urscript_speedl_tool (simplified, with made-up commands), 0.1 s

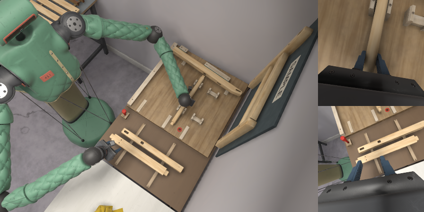R -202 1248 243, 37 84 40, 73 0 -68, 52. L 277 1478 642, 26 87 41, 84 0 -54, 31. Base. Camera 1525, 4 93 37, 100 -4 0

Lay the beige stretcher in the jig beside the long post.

right: speedl(in_tool([0.000, 0.000, 0.000, 0.00, 0.00, 0.00]), a=5)
right: rq_move(135)
left: speedl(in_tool([0.047, 0.000, 0.023, 0.00, 0.00, 0.00]), a=5)
left: rq_move(207)
set_base([0.000, 0.000, 0.00])
